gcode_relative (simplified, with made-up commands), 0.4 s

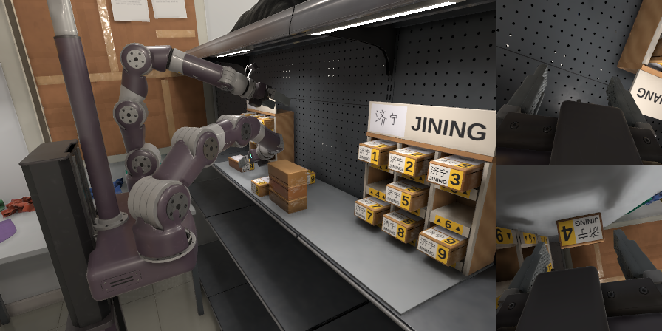R 503 296 49, -8 84 -54, -100 -8 1, 91. L 556 131 311, 90 1 -44, -10 98 -18, 84. Base. Camera 15 -787 423, 38 87 -31, 91 -42 -6

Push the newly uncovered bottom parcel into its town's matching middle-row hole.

T1 G91 G1 X-3.8 Y29.9 Z-20.3 A0.3 B0.4 C0.0 S91.1
